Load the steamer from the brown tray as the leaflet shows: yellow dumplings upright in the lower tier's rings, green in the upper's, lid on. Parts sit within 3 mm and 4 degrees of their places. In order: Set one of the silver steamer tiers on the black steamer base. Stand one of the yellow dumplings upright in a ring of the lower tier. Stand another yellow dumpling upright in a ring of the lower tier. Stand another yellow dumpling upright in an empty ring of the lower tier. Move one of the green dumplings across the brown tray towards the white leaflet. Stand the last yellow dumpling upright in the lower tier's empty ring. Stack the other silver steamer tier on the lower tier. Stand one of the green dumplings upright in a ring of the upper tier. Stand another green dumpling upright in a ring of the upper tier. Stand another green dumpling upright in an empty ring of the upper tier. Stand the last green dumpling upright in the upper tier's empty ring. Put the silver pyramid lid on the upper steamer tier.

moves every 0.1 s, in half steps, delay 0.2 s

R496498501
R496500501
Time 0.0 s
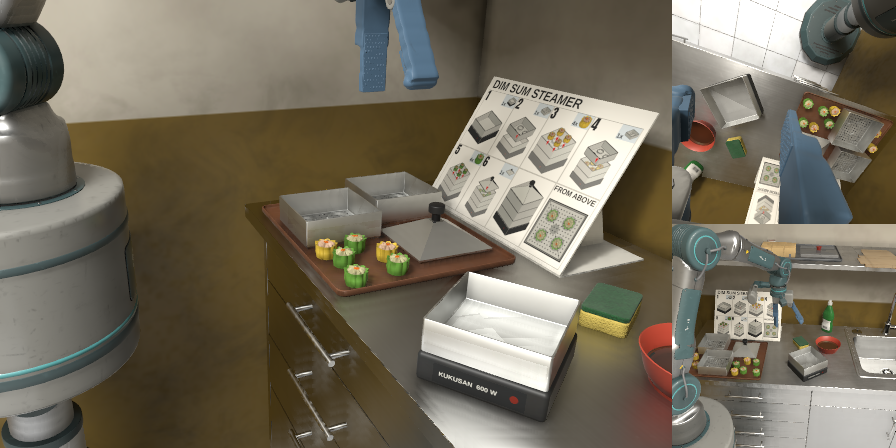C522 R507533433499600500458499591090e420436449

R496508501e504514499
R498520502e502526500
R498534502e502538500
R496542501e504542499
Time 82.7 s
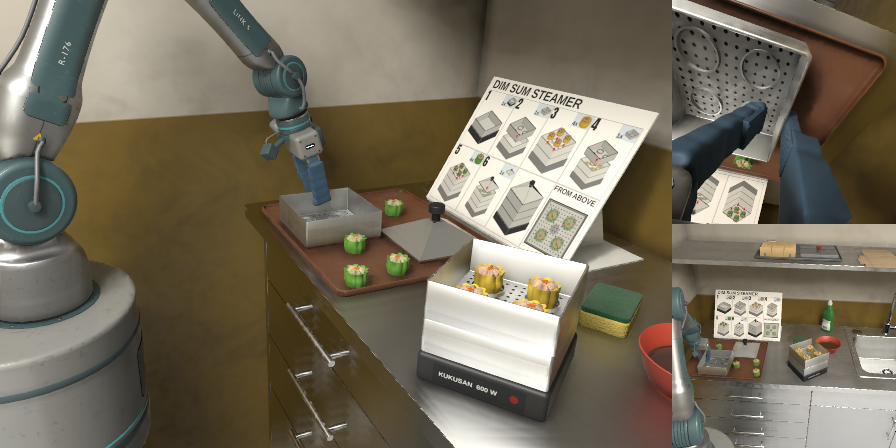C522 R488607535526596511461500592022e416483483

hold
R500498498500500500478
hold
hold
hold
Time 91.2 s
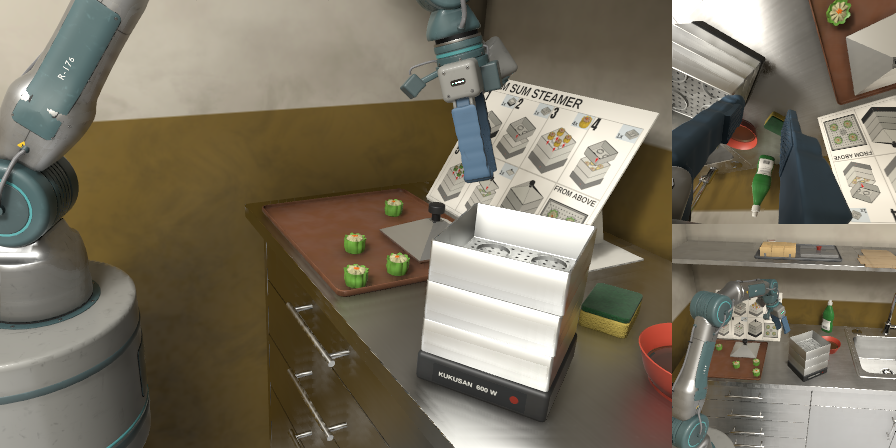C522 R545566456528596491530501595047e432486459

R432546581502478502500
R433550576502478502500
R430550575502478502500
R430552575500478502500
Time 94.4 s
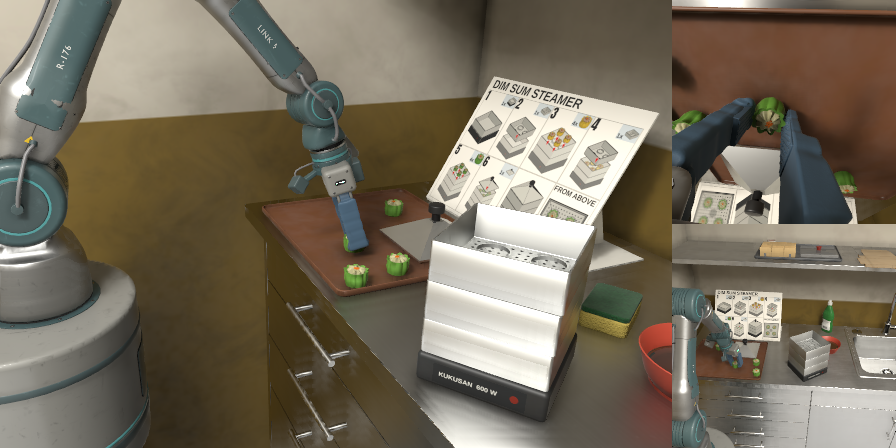C522 R506610500528596504486500599035e423483472

R498458498
R498474498
hold
hold
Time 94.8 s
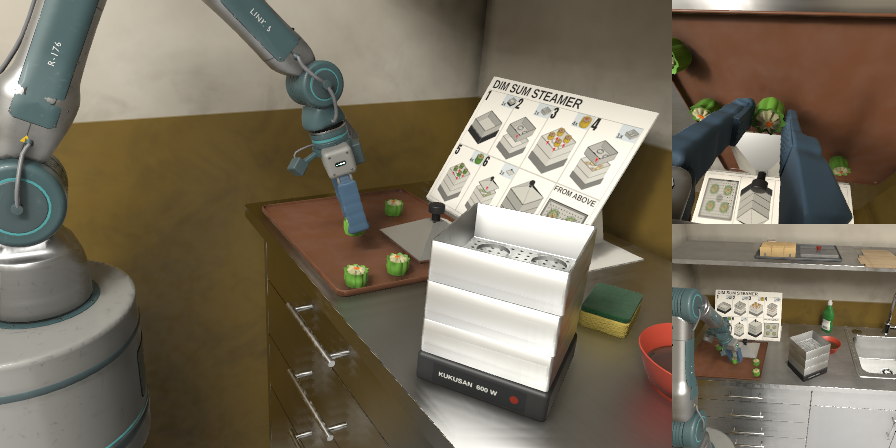C522 R506602500528596504486500599035e419481470

hold
R498496500
hold
R500490498
R502474491
R508456480500504500500
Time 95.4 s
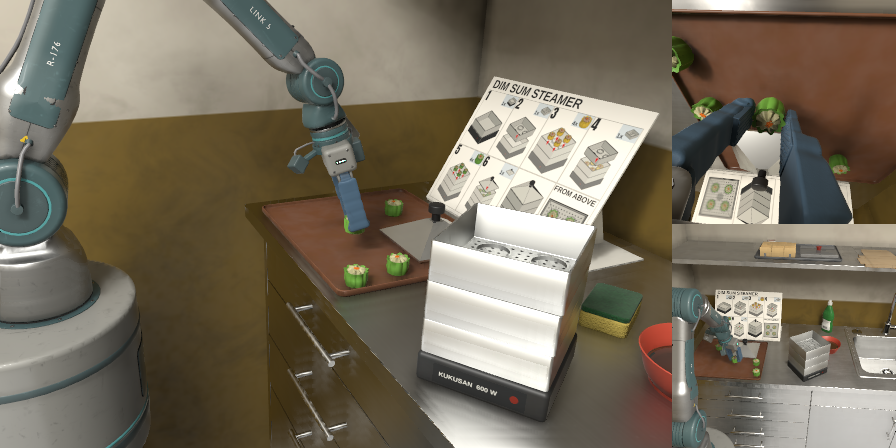C522 R506602500528596504486500599035e419481470

R516444460500508498500
R526440441502512498500
R533440427501514496500
R536444420499516496500
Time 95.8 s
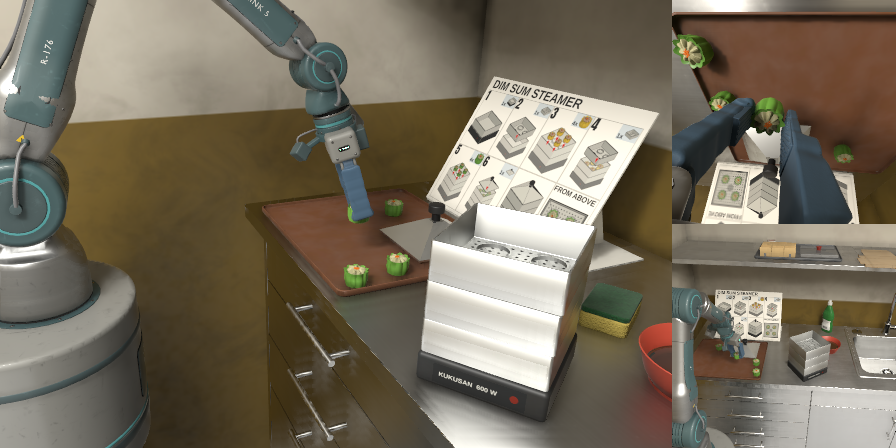C522 R509593494529596503490500599035e414479466

R539446416499518496500
R540446413499518496500
R538446414497518497500
R538446414497518497500
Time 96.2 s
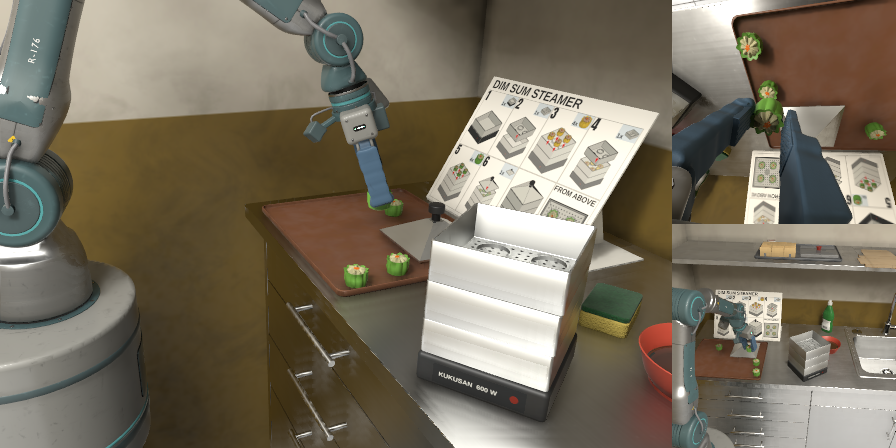C522 R516583479531595500500499600035e413478462

R538448414497518497500
R540448413499518496500
R540450411499518496500
R539456409497518495500
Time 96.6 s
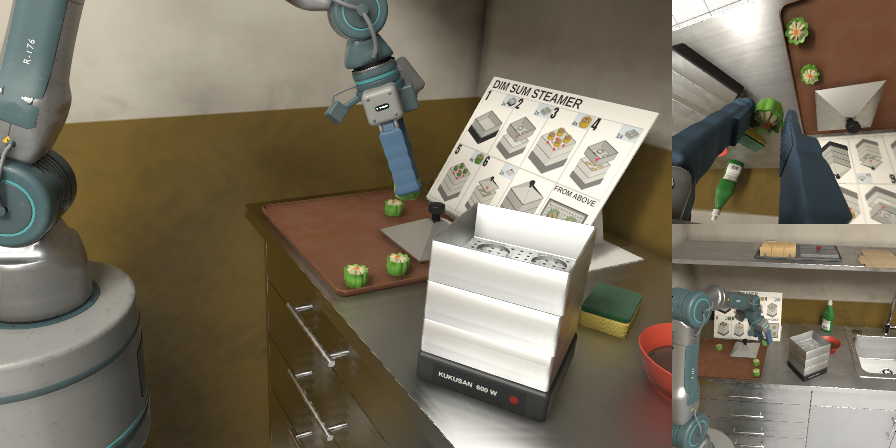C522 R526571459533594495515500599035e416479457

R541464409497518495500
R543468409497520495500
R543476405497520497500
R543482405497520497500
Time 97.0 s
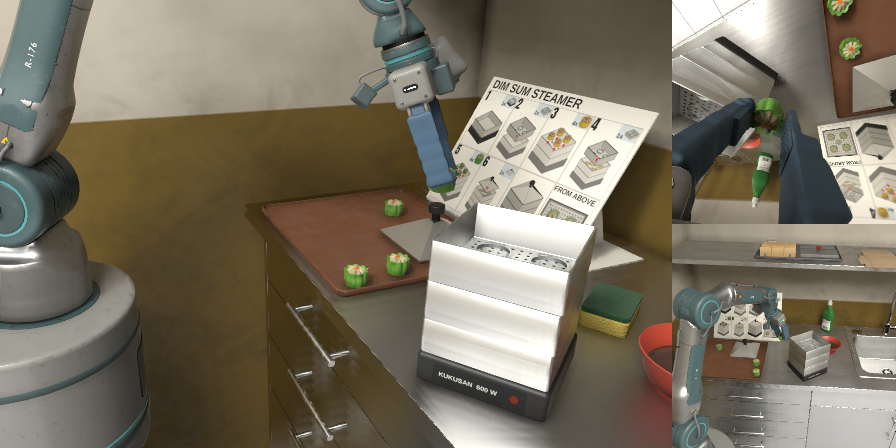C522 R534563442535593491526499597035e420480454

R542488403497520495500
R543494405497520495500
R543504405497520495500
R540510411495518495500
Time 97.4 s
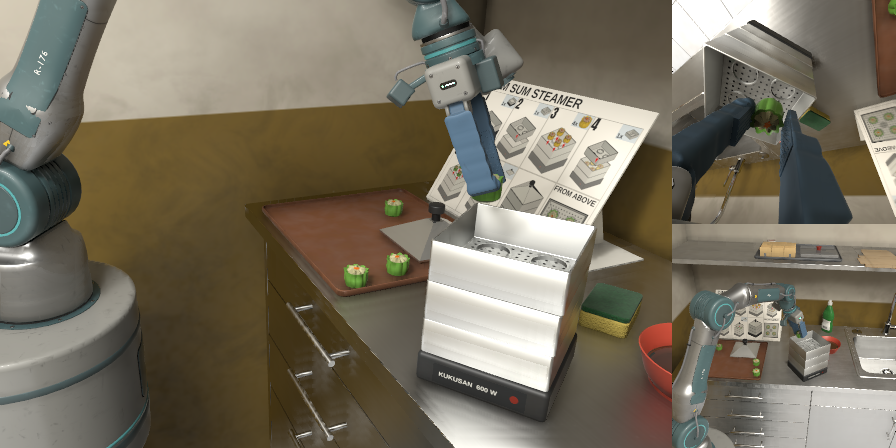C522 R546560419535592484542500591035e432487446

R530510432495514497500
R517506457497508497500
R506500480497504497500
hold
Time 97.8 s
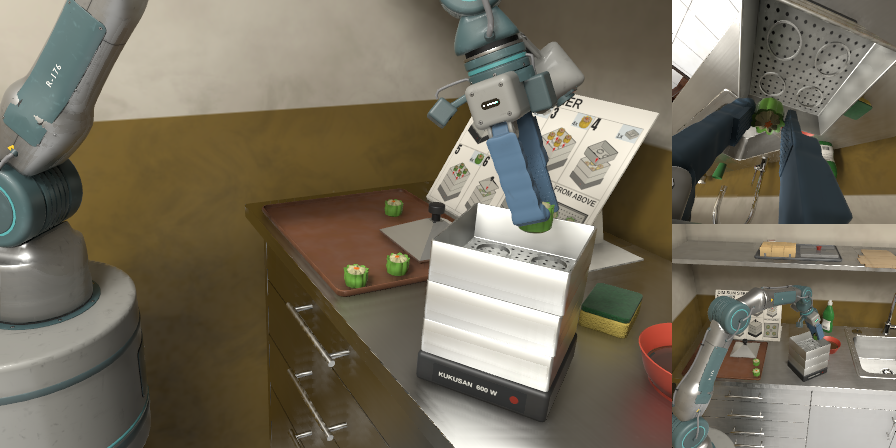C522 R553562403534592479551500586035e439492441

hold
hold
R498514502
R498530502
